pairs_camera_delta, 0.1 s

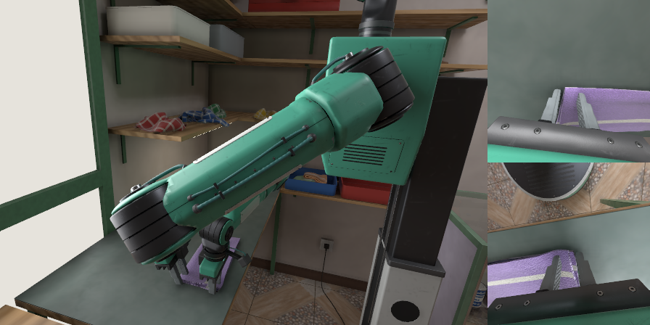R -85 359 791, -6 90 43, -29 40 -87, 25. L -189 343 820, 23 91 34, 28 -39 88, 28. Base. Camera 1387, 5 -96 -28

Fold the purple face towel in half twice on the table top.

R: position x=+1 y=+3 z=+1 rotation rx=-0.1 ry=+0.0 rz=+0.0 grip=-1 | L: position x=+1 y=+4 z=+2 | base forward=+0 left=+0 turn_left=+0.0
